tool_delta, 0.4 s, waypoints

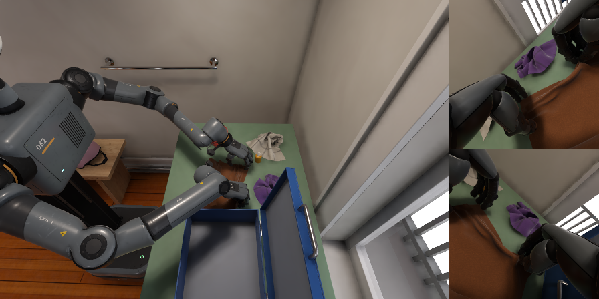R 36 796 424, 2 100 0, 100 -2 7, 0, tips 17 45 120, 24 57 124, 6 55 124, -13 51 121. L 47 791 589, 1 100 0, -98 1 19, 51, tips 17 -13 123, 26 -79 125, 6 -80 124, -16 -80 121. Base. Camera 825, -2 76 65, 100 2 0

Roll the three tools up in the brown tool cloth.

R500500500t502514494i499487495m500495498r500501500 L501498503500500499491t500495500i500504500m500505500r500505500 B500500500
